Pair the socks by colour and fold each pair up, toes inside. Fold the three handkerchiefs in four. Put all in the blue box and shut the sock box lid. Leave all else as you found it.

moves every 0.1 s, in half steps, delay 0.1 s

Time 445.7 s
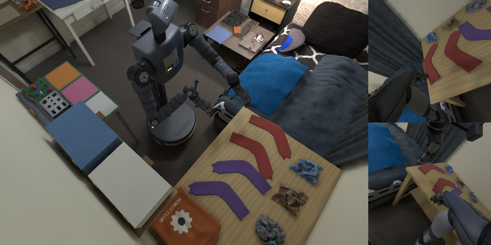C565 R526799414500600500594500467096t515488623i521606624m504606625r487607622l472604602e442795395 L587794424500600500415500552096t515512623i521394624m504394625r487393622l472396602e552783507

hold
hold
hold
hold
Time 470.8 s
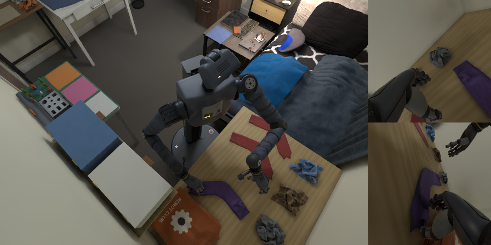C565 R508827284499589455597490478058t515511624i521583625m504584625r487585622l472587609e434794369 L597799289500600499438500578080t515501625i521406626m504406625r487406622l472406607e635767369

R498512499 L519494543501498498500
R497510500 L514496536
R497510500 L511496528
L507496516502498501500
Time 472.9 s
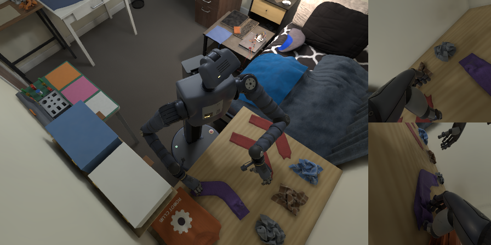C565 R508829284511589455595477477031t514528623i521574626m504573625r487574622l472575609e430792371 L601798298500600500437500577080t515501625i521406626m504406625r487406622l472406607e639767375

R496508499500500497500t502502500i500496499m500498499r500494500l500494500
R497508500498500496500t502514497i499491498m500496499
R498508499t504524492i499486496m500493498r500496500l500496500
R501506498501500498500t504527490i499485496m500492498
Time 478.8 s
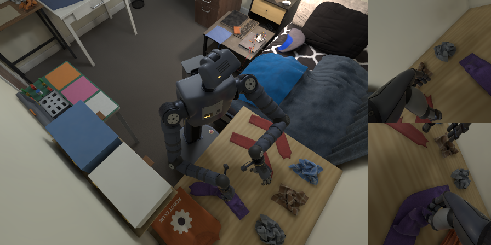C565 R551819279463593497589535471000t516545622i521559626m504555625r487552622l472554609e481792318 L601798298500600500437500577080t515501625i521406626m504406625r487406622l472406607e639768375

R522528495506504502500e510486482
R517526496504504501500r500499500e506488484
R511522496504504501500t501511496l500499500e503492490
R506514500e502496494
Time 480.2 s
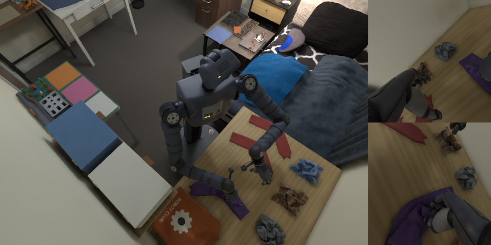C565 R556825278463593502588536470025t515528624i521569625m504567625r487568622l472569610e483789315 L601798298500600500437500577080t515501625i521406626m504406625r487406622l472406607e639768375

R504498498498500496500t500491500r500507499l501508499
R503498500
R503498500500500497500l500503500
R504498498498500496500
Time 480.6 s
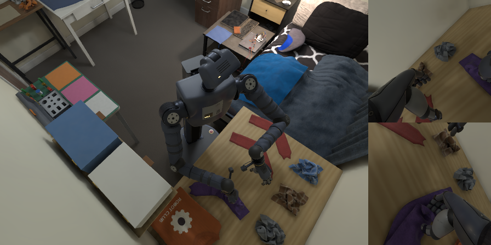C565 R557824278465594501589534470040t515519624i521575625m504574626r487574621l473576609e483789315 L601798298500600500437500577080t515501625i521406626m504406625r487406622l472406607e639768375

R504500498
R503500500500500497500
R503496500500500497500
R501486498497500495500
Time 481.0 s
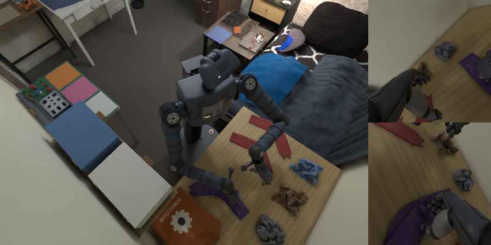C565 R558824277467595500590531469040t515519624i521575625m504574626r487575621l472577609e482790315 L601798298500600500437500577080t515501625i521406626m504406625r487406622l472406607e639768375

R498474499495502493500
R493466502494504492500
R489462504491504489500
R486466504491502489500
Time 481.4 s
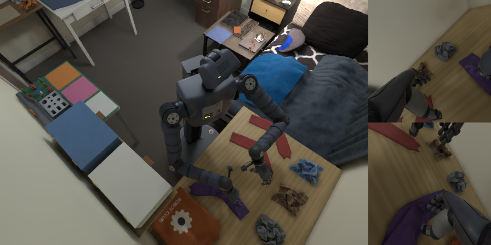C565 R557817277474596496591523466040t515519624i521575625m504574626r487575621l472577609e479790316 L601798298500600500437500577080t515501625i521406626m504406625r487406622l472406607e639768375

R482470506491502492500
R472474508492502493500
R462476510492502493500
R456482512491502495500
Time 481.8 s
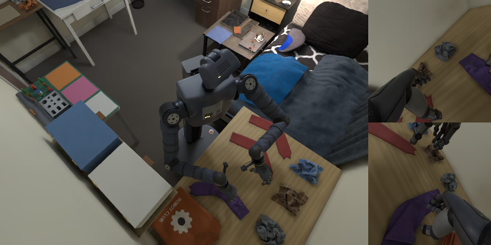C565 R553812278479597490592516464040t515519624i521575625m504574626r487575621l472577609e474791317 L601798298500600500437500577080t515501625i521406626m504406625r487406622l472406607e639768375

R454486513493502496500
R460492513495502496500
R468496510497502497500
R480498504
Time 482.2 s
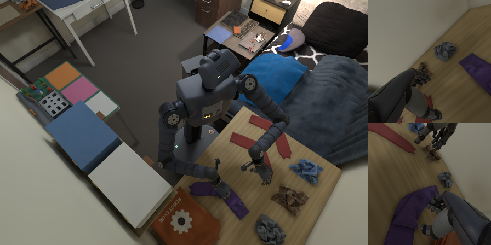C565 R543809281482597485592511461040t515519624i521575625m504574626r487575621l472577609e462792321 L600798298500600500437500577080t515501625i521406626m504406625r487406622l472406607e639768375

R494500500
hold
hold
R500500500498498499500
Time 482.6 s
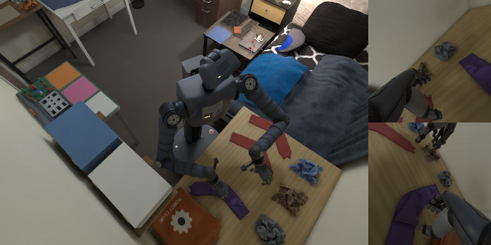C565 R542809281482597485592511461040t515519624i521575625m504574626r487575621l472577609e461792321 L601798298500600500437500577080t515501625i521406626m504406625r487406622l472406607e639768375

R496502502
R489508504500498497500e490508518
R479516506500496494500e481516534
R466522505499494492500e467518548
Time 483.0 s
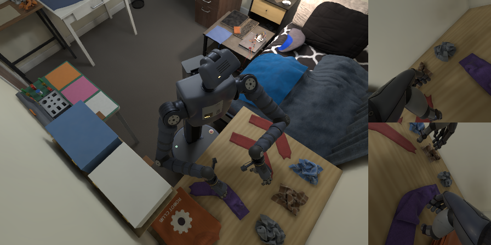C565 R540811282485598484593508463040t515519624i521575625m504574626r487575621l472577609e458794325 L601798298500600500437500577080t515501625i521406626m504406625r487406622l472406607e639768375

R454526505498492490500e456516560
R442528506496492489500e450514570
R432528505492494491500e445510577
R428524504488496492500e445504577
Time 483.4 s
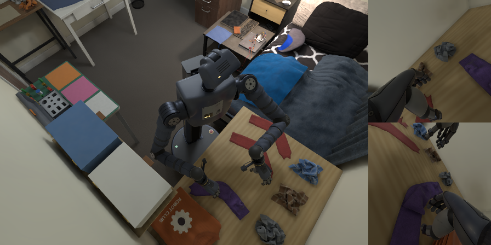C565 R530816283493598482595501468040t515519624i521575625m504574626r487575621l472577609e451796336 L601798298500600500437500577080t515501625i521406626m504406625r487406622l472406607e639768375

R431520504487496497500e450496573
R435516502487496500500e457492563
R445510503489498501500e464492551
R462506501492500501500e476494534
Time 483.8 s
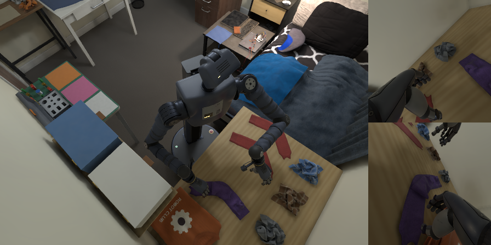C565 R514820283496596471596495471040t515519624i521575625m504574626r487575621l472577609e437796354 L600798298500600500437500577080t515501625i521406626m504406625r487406622l472406607e639768375

R479502500494500500500e487496518
Re495498506
hold
hold
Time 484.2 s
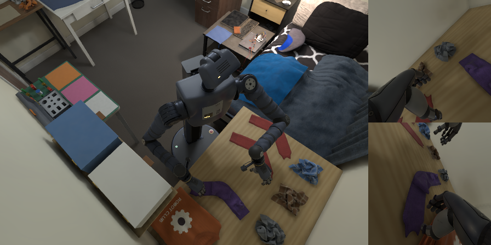C565 R511820283496595469596494471040t515519624i521575625m504574626r487575621l472577609e436795357 L601798298500600500437500577080t515501625i521406626m504406625r487406622l472406607e639768375

hold
R500508500
R500516500
R500522500
R499526502
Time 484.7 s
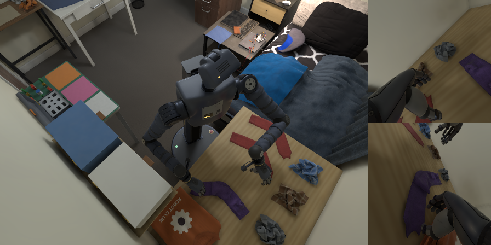C565 R511822283496595469596494471040t515519624i521575625m504574626r487575621l472577609e436795357 L601798298500600500437500577080t515501625i521406626m504406625r487406622l472406607e639768375

R500528503
R502526501
R500522500
R500518500
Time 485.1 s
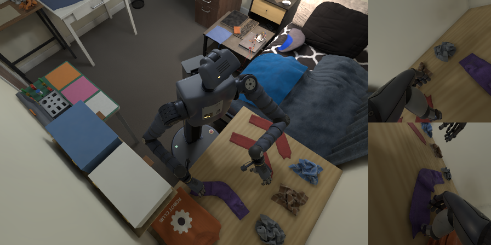C565 R511828283496595469596494471040t515519624i521575625m504574626r487575621l472577609e436795359 L601798298500600500437500577080t515501625i521406626m504406625r487406622l472406607e639768375

R500510500
hold
Rt501505500i500498500m500498499r500494500l500494500
Rt502516498i500492499m501495499
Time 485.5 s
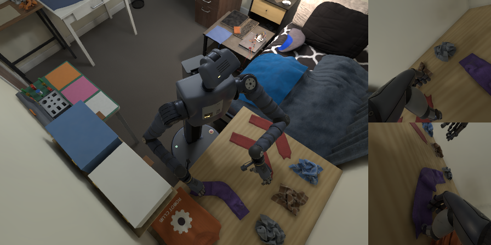C565 R512829283496595469596494471040t514519624i521575625m504574626r487575621l472577609e436795360 L601798298500600500437500577080t515501625i521406626m504406625r487406622l472406607e639768375

Rt503526494i500487498m501492498r500495500
Rt503525493i500487497m500492498r500496500l500497500
Rt501510497i500492498m500494499r500495500l500495500
Rt500497502i500498501r500494500l500494500
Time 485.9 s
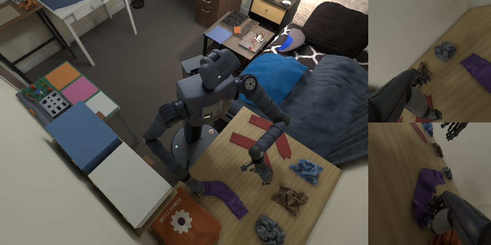C565 R512830283496595469596494471004t517544618i521562623m504565623r487568621l472570609e436796360 L601798298500600500437500577080t515501625i521406626m504406625r487406622l472406607e639768375

Rt499493503i500500501m500499501l500495500
Rt499492503i500502501m500501501r500499500l500499500
Rt499489503i500505501m500504501r500504500l500504500
Rt499487503i500507502m500505501r500507500l500507500
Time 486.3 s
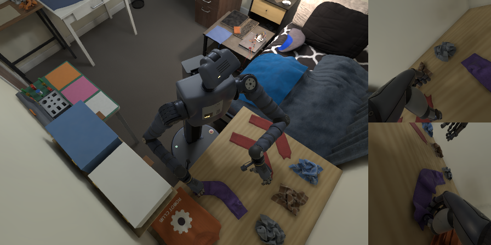C565 R512830283497595469596494471010t516538621i521562624m504564624r487563621l472565609e436795360 L601798298500600500437500577080t515501625i521406626m504406625r487406622l472406607e639768375

Rt500488502i500507502m500504501
Rt500490501i501506501
Rt501491501m500501500
Ri501504500
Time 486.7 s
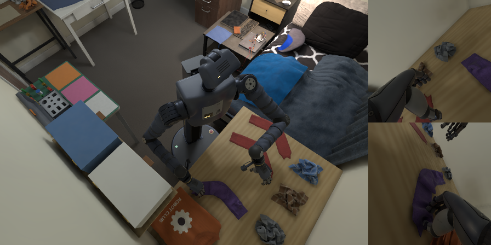C565 R512830283497595469596494471027t514527624i521568625m504569625r487570622l472571609e436795360 L601798298500600500437500577080t515501625i521406626m504406625r487406622l472406607e639768375

Rt502497501i500502500r500497500l501497500
Rt502510498i499494499m500497499r500494500l501494500
R497506500502500501500t503522494i499487497m500494498
Rt505533488i499482495m500491497l500497500
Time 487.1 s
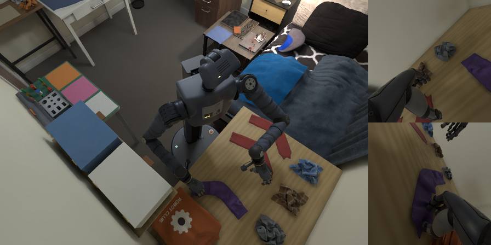C565 R512829283496595469596494471028t514525624i521569625m504568625r487567622l473569609e436795360 L601798298500600500437500577080t515501625i521406626m504406625r487406622l472406607e639768375

R500504500t503522491i500488496r500498500l500498500
Rt501507498i500494499m500496500r500497500l500497500
Rr500497500l500497500
R500502500t501505499i500494499r500497500l500497500
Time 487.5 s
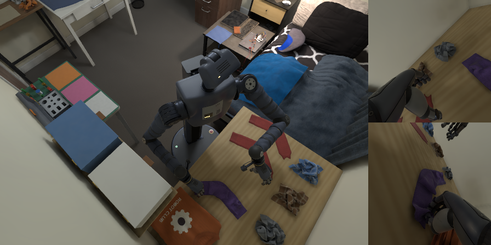C565 R511830283496595469596495471002t516544619i520560623m504562623r487563622l473564609e436795359 L601798298500600500437500577080t515501625i521406626m504406625r487406622l472406607e639768375

Rt501510497i500491498m500495499r500497500l500497500
Rt501509497i500492498r500497500
Rt502517492i500488496m500493498r500497500l500498500
Rt502520491i500486495m500492498l500498500
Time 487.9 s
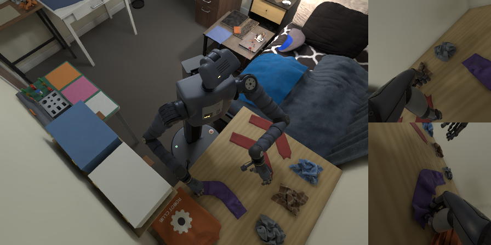C565 R511830283496595469596494471001t516543620i520559624m504560624r487558622l473560609e436795359 L601798298500600500437500577080t515501625i521406626m504406625r487406622l472406607e639768375

Rt502520490r500498500l500498500
Rt502521490i499484494m501492497l500498500
Rm501491496r500498500l500498500
Rt502522489i499483494l500498500
Rr500498500
Rl500499500
Ri499482493m500491496l500499500
hold
Rt503523488
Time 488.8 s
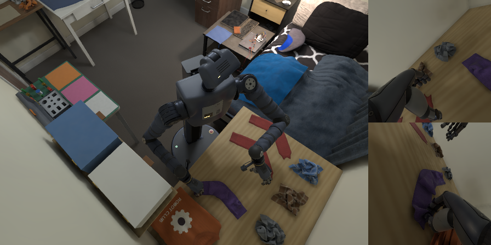C565 R512830283496595469596494471000t516544621i519559625m503558625r487554622l472555609e436795359 L601798298500600500437500577080t515501625i521406626m504406625r487406622l472406607e639768375

Rr500499500
R501500498m501491496
R504492498502500504500
R510482498503500505500l500499500
R513474498503500505500t502517493i501485495m501493498
R516472500502500507500t501509497i501489497m501495499
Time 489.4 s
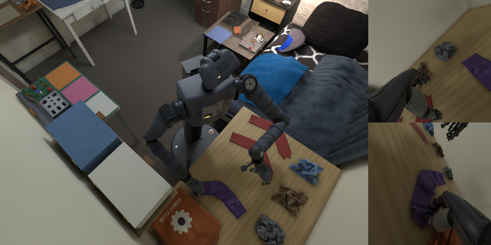C565 R513827283494595471596498471000t516544621i519560625m503558625r487553622l472555609e438796356 L601798298500600500437500577080t515501625i521406626m504406625r487406622l472406607e639768375

R517472502502500507500t500507498i501490497e525508480
R520472499503500505500t500509497i500490497r500499500l500499500
R523474498505500507500
R525474498503500508500m500495498r500499500
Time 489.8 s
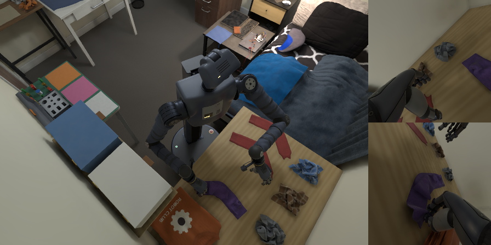C565 R517821283489596472596503471001t517543622i521559626m504558626r487552622l472554609e444798350 L601798298500600500437500577080t515501625i521406626m504406625r487406622l472406607e639768375

R528474498506500508500
R531476498506500508500
R537476497506500508500
R541478496508500509500
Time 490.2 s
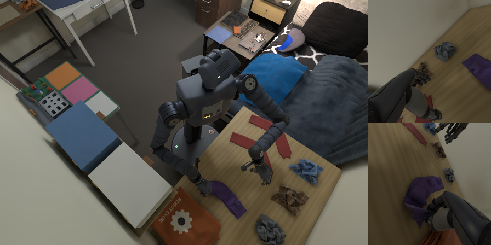C565 R522816283484596476595509471001t517542622i521559626m504557626r487552622l472554609e450799344 L601798298500600500437500577080t515501625i521406626m504406625r487406622l472406607e639768375

R544482495508500509500
R542490497509502508500
R542496497509502508500i500490497
R544500495509502508500
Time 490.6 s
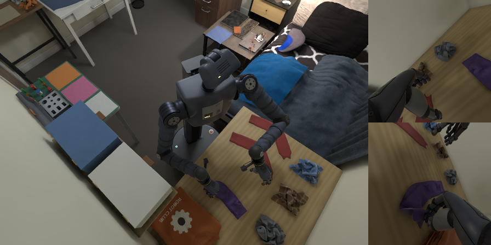C565 R531813282477596482594517472001t517542623i521559626m504557626r487552622l472554609e461799334 L601798298500600500437500577080t515501625i521406626m504406625r487406622l472406607e639768375

R544504495511504509500
R544508495511504509500m501494497r500499500l500499500
R542510494509502508500
R539510494509502508500m500495498e533486471
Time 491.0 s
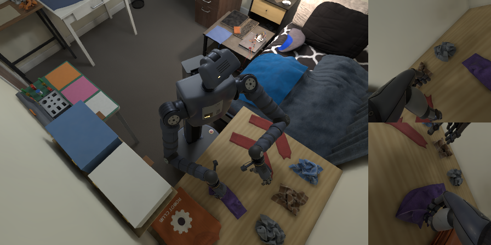C565 R540813281470595490592526471001t517542623i522558626m504557626r487551622l472553609e473797328 L601798298500600500437500577080t515501625i521406626m504406625r487406622l472406607e639768375

R534512495508504507500e520480464
R529514494507504504500e512480465
R526516494507504504500e508482470
R525518495506504502500t500511496e508482472
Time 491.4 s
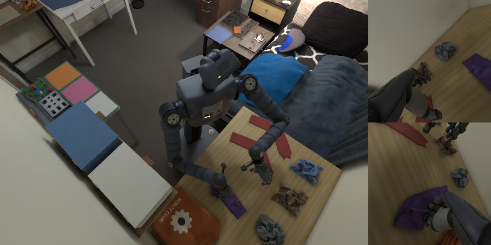C565 R548817280464593498590533471001t517542623i522558626m504557626r487551622l472553609e480793319 L601798298500600500437500577080t515501625i521406626m504406625r487406622l472406607e639768375

R522520495506502502500e508486481
R520520496506502502500m501495498e510490488
R517518496504502501500i499490496e511492491
R511514496503502500500e507494492
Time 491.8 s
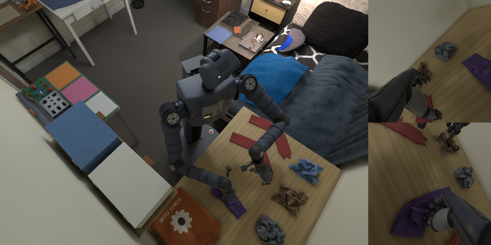C565 R553821279462592503588537470001t517542623i522558626m504557626r487551622l472553609e482790316 L601798298500600500437500577080t515501625i521406626m504406625r487406622l472406607e639768375

hold
R500500500500500500500
hold
hold
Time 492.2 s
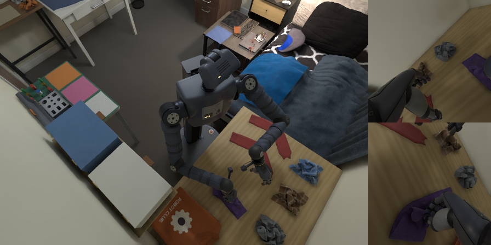C565 R554822279462592504588537470001t517542623i522558626m504557626r487551622l472553609e482789315 L601798298500600500437500577080t515501625i521406626m504406625r487406622l472406607e639768375

hold
R503500500498500499500t499510496i499491497r500501500l500501500 L505500504
R507500498500502497500t499500499i499500499m500503499r499509501l499508501 L508500509
R508500497500502497500t498484502i500512500m500512500r500520501l499519501 L508500512
R508498497498502496500t498476502i500518500m500517500r500523500l500519500 L508500512
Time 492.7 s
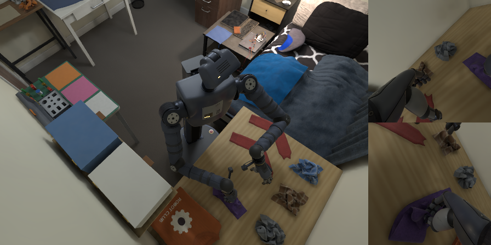C565 R555822279463593504588536469003t517541623i521559625m504559625r487556622l471558610e483790315 L602798299500600500437500577080t515501625i521406626m504406625r487406622l472406607e640768376

R507498495498502496500t499478501i500517500m500516500r501515499l501516499 L509500511
R507500495498502496500t500488500i500509500r500508499l501509499 L508498509
R507500495i500503500l501506499 L508498509
R507500495498502496500t500499500r500502500e495494490 L509500511
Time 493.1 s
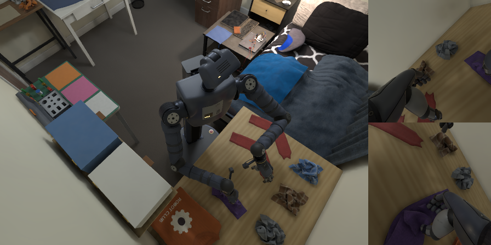C565 R557822278466594503589533468045t515517624i521577626m504577625r487576622l472578609e483790316 L603798302500600500437500577080t515501625i521406626m504406625r487406622l472406607e641767379

R508498497e490490487 L509500511
R507498495498502496500e495490488 L508500512
R512496492498506493500e500496494 L511500515
R515494489499510492500 L514500517
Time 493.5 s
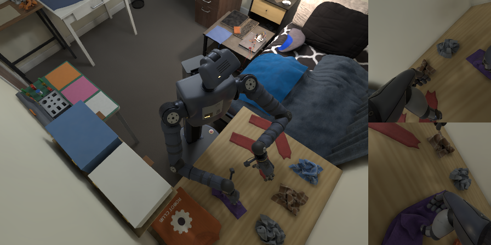C565 R559822276469595503589530466045t515517624i521577626m504577625r487577622l472580609e482788313 L605798304500600500437500577080t515501625i521406626m504406625r487406622l472406607e643767382

R520492486499512489500 L517500523
R524490481496514486500 L522500527e521486534
R527486478495516485500e505494494 L524500531
R528484477496518483500e502488486 L524500531
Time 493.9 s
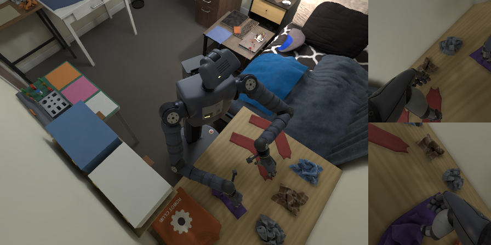C565 R565820272479598504587520455045t515517624i521577626m504577625r487577622l472580609e484787313 L611798310500600500437500577080t515501625i521406626m504406625r487406622l472406607e647764390

R528482471496520486500e506490487 L522500530
R526480470496520486500e507488485 L523498528500498500500
R525480468496518486500e504484483 L522500527500496500500
R522478466495518488500e506486487 L520500525
